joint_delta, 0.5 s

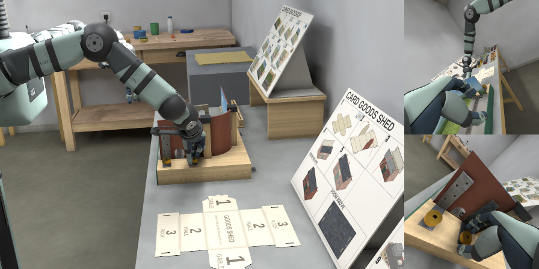R joints 111 0 -8 73 -52 -16 -48, 561 -79 66, -2 11 -99, 31 95 9, 34, tips 13 16 104, 20 62 106, 5 62 105, -8 34 55. L joints 108 79 70 131 28 -18 -81, 386 141 192, -6 -44 -89, -54 77 -34, 39, tips 13 -13 105, 20 -65 106, 5 -65 106, -8 -34 56. Torso joints 781. Base. Camera 547 -1292 590, 3 94 -35, 100 -6 -5

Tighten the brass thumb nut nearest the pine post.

R495504501494498500498492t500504500i500494499m500496500r500500500 Lt500501500i500500500m500500500r500500500 B500500500
